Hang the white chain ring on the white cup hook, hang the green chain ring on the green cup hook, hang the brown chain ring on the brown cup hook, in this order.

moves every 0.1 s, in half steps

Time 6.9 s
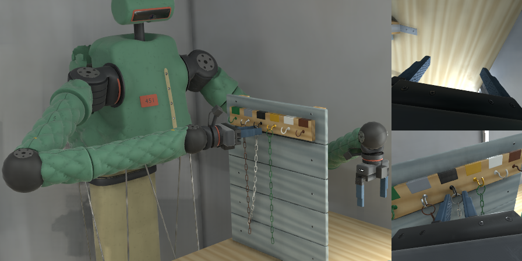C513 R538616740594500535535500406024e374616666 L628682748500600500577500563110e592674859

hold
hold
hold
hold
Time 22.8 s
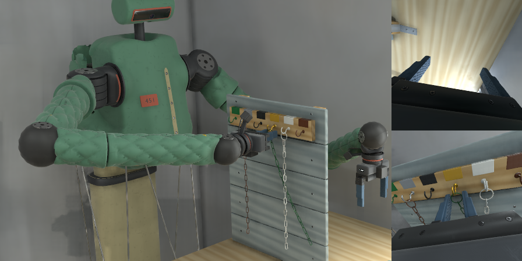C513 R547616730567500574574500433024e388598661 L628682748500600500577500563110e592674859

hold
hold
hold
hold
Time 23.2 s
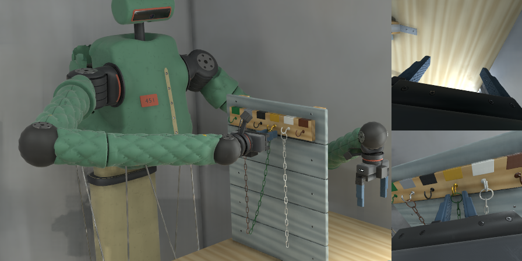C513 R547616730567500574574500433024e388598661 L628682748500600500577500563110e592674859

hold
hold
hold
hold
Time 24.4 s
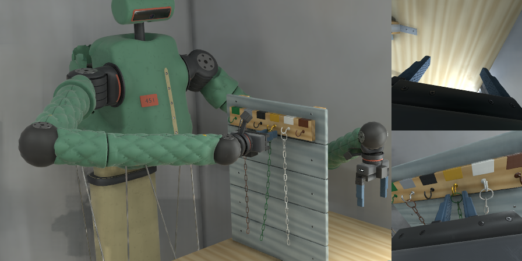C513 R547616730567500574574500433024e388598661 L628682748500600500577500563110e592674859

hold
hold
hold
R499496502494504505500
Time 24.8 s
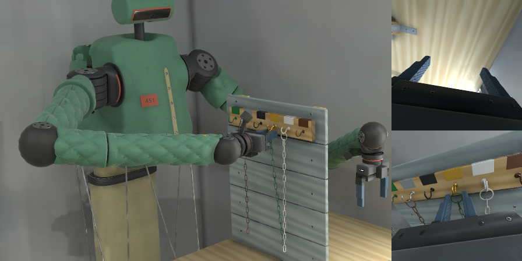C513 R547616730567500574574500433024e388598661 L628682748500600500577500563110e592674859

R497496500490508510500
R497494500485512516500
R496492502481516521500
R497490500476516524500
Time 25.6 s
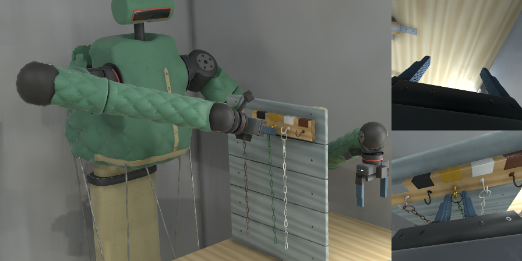C513 R546615729572536560564500423024e391554664 L628682748500600500577500563110e592674859

R496492499474500530500e550374537
R496492499474500530500e560374547
R496490499474500530500
R493490499475500532500
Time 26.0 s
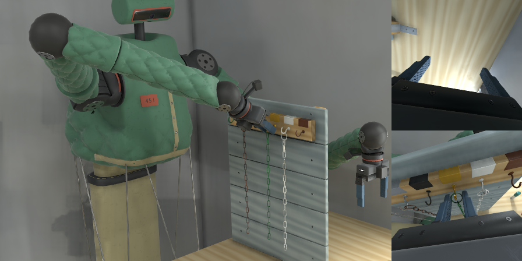C513 R546614728560563549564500423024e401525675 L628682748500600500577500563110e592674859

R493488499477500530500
R490484497479500524500
R485480496482500519500
R476478499490500513500
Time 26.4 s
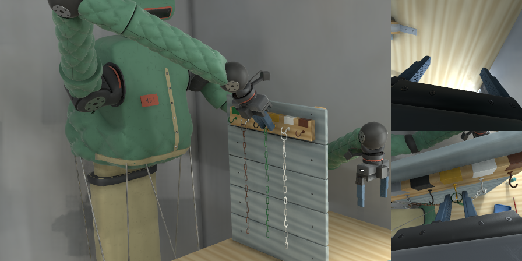C513 R544611727547580538564500423024e409503690 L629682748500600500577500563110e592674859

R464478505495500506500
R452482519
R446488537
R444492553e483482515
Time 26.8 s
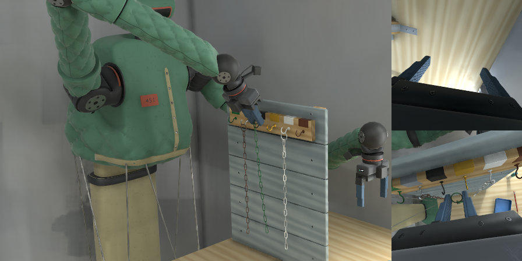C513 R535608731545582536563500423024e403496694 L628682747500600500577500563110e592674859

R445494564
R444496568
R446498567
R447500565
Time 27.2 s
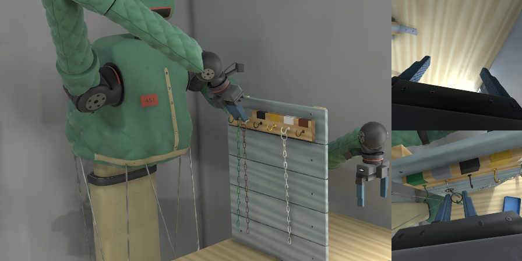C513 R526607743545582536563500423024e398489701 L629682748500600500577500563110e592674859

R449500562
R463502555
R480506548
R492508539
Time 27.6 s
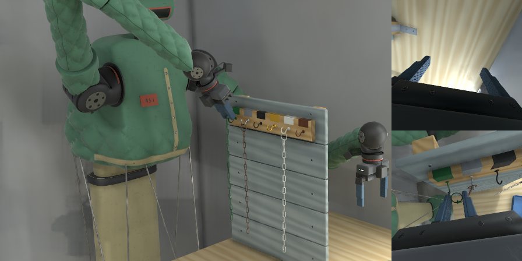C513 R517609757544582536563500423024e398484707 L628682748500600500577500563110e592674859

R498508529
R498504516
hold
hold
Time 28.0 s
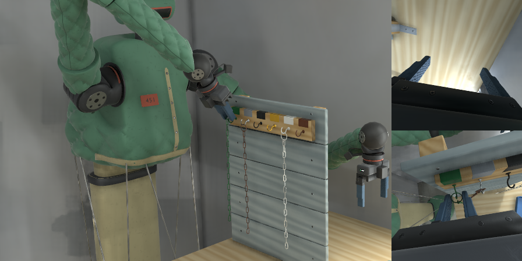C513 R517610761544582536563500423024e402482708 L629682748500600500577500563110e592674859

hold
hold
hold
R496496499
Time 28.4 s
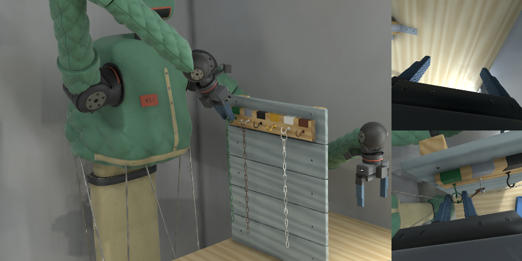C513 R517610761544582536564500423024e402482708 L628682748500600500577500563110e592674859

hold
hold
hold
R496498502
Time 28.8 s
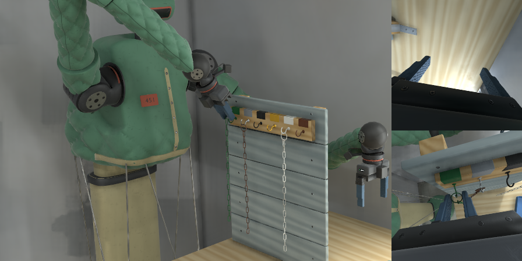C513 R516610760544582536564500423024e401483708 L629682748500600500577500563110e592674859

hold
hold
hold
hold
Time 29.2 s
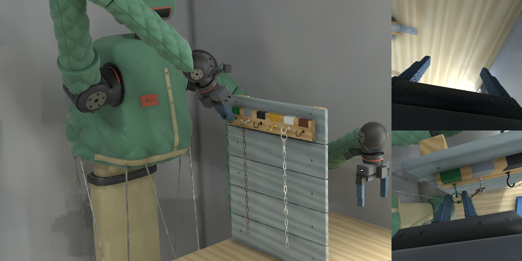C513 R517610761544582536564500423024e401482708 L629682748500600500577500563110e592674859

hold
hold
hold
hold
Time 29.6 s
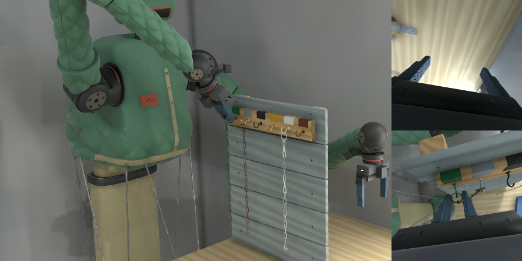C513 R516610761544582536564500423024e401482708 L629682748500600500577500563110e592674859

hold
hold
hold
hold
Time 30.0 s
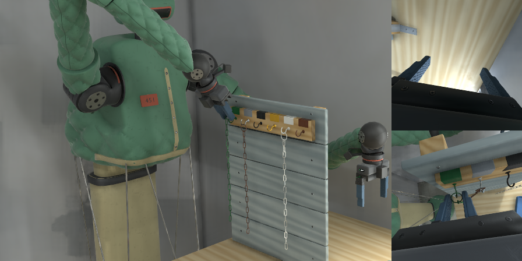C513 R516610761544582536564500423024e401482708 L629682748500600500577500563110e592674859

hold
hold
R499502502502500497500
R500508503505500494500
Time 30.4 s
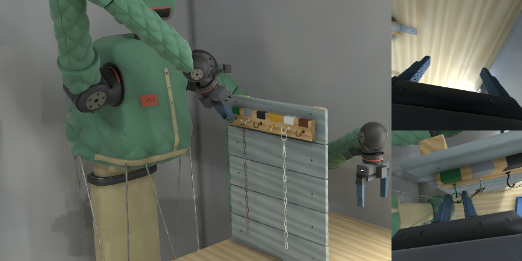C513 R517610761545581537564500423024e401483707 L629682748500600500577500563110e592674859

R500512503511500486500
R500512503517500478500
R499510502521500473500
R499508504525500471500
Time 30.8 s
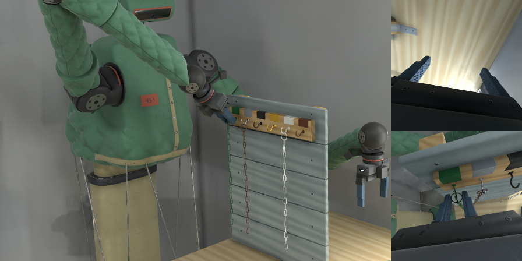C513 R518613761554572544564500423024e396498692 L629682748500600500577500563110e592674859

R501506506525500471500
R501504506523500470500
R501500506521500473500
R501500506518500476500
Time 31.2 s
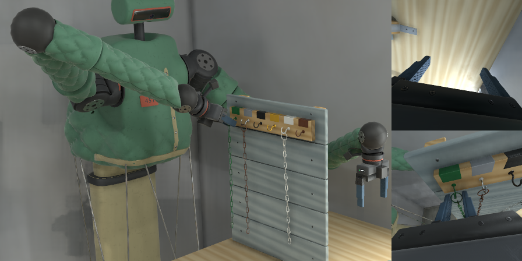C513 R518615762566551555564500423024e386529673 L628682747500600500577500563110e592674859

R499500504517500478500
R499500504516500482500
R500500503516500482500
R500500503514500483500
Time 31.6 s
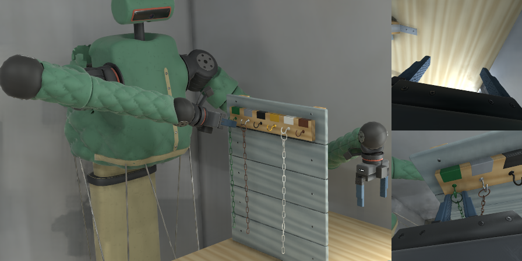C513 R519615762573534560564500423024e378557665 L628682748500600500577500563110e592674859

R500500503514500483500e472638483
R499498504512500484500
R499498504512500484500
R499500504512500484500
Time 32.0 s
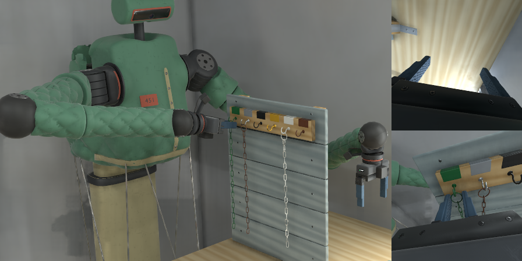C513 R519616762576518562563500423024e373581663 L628682748500600500577500563110e592674859

R499500504512500484500
R499500504512500484500
R500498503512500484500e484624518
R500498503510500487500
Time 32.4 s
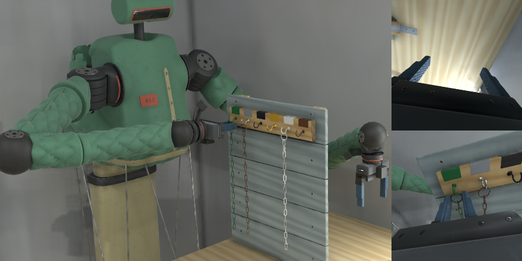C513 R519616763577504563564500423024e368606665 L628682748500600500577500563110e592674859

R499498504506500492500
R499498504
hold
hold
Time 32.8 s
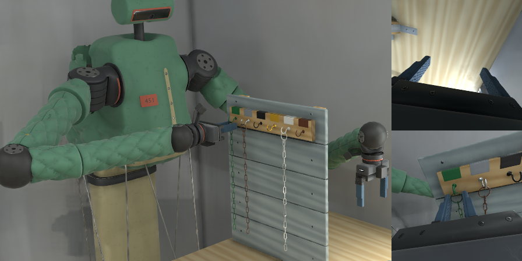C513 R519616763577500563563500423024e367613667 L628682748500600500577500563110e592674859

hold
hold
R500498503
hold
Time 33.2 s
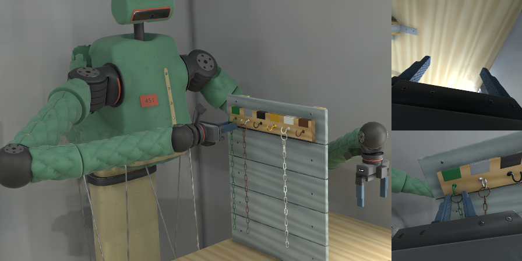C513 R519616763577500564564500423024e367613667 L628682748500600500577500563110e592674859

hold
hold
hold
hold
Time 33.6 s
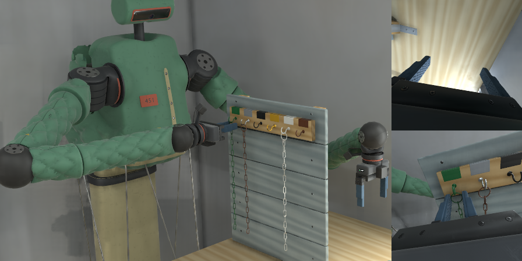C513 R519616763577500564564500423024e367613667 L628682748500600500577500563110e592674859

hold
R499498502500500500514
hold
hold
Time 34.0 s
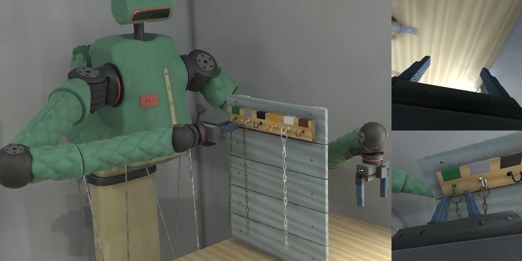C513 R519616763577500564564500423038e367613667 L628682748500600500577500563110e592674859

hold
R494498501
R485498493
R478496483
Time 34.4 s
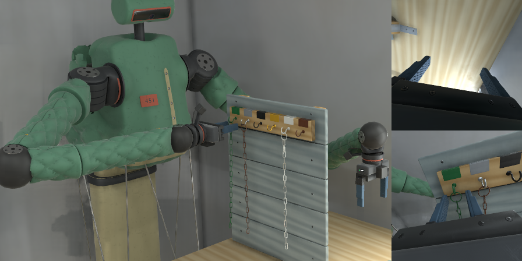C513 R518616762577500564564500423038e365613667 L628682748500600500577500563110e592674859

R476496469500498500500
R489496459500496500500
R518498448500492500500e504500498
R535498449500490500500e529498492
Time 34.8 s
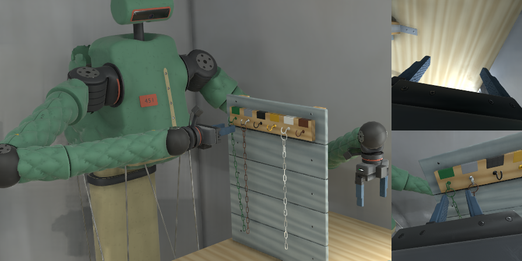C513 R517616753575500566566500425038e360613668 L628681748500600500577500563110e592674859

R538498461500492500500e532508492
R527498475
R510498490500498500500
hold
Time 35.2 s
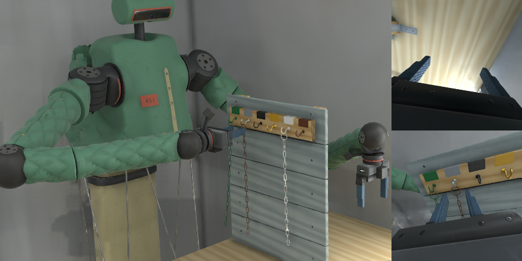C513 R523616746573500569569500427038e364614667 L629682747500600500577500563110e592674859

hold
hold
hold
hold
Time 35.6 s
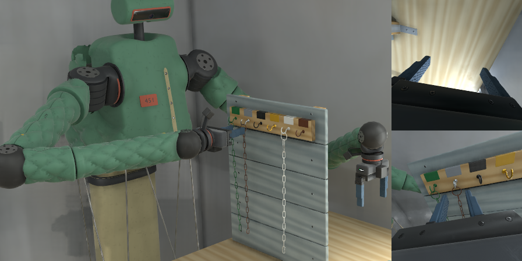C513 R523616746572500569569500428038e364614667 L628682748500600500577500563110e592674859

hold
R500496503
hold
hold
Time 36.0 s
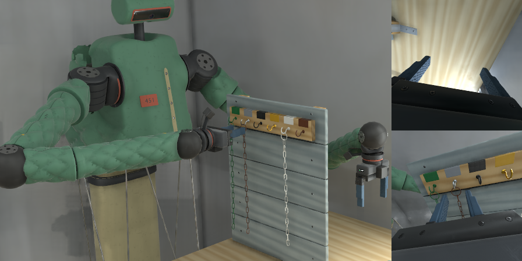C513 R523616746572500569569500428038e364614667 L628682748500600500577500563110e592674859

hold
hold
hold
hold
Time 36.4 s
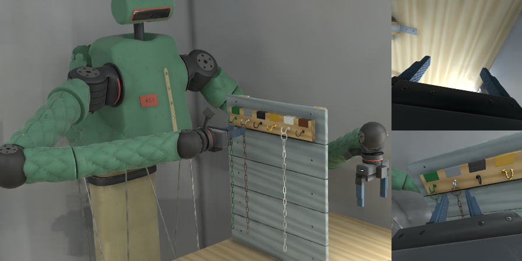C513 R523616746572500569569500428038e364614667 L628682748500600500577500563110e592674859

hold
hold
hold
hold
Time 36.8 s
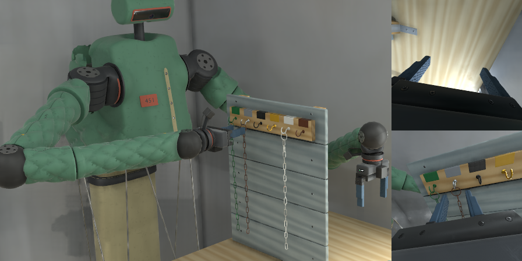C513 R523616746572500569569500428038e364614667 L628682748500600500577500563110e592674859

hold
hold
hold
R507498511500500500497
